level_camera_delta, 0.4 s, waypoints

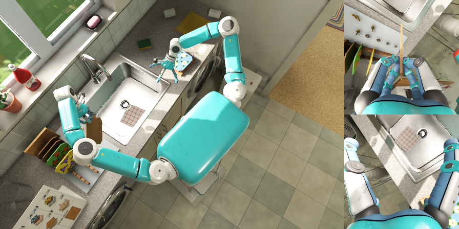R -88 1233 723, -38 86 -35, 35 48 80, 126, tips 0 -93 109, 92 0 110, 0 92 110, -93 0 110. L -469 1138 405, 19 95 -25, 75 2 66, 4, tips 0 8 123, 10 0 123, 0 -10 122, -8 0 123. Base. Camera 1438, -2 93 35, 100 3 0

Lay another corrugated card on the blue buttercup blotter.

R465473424487491517500t500500500i500500500m500501500r500500500 L599520564517458478496t500484490i476500484m500522485r523500484 B500500500
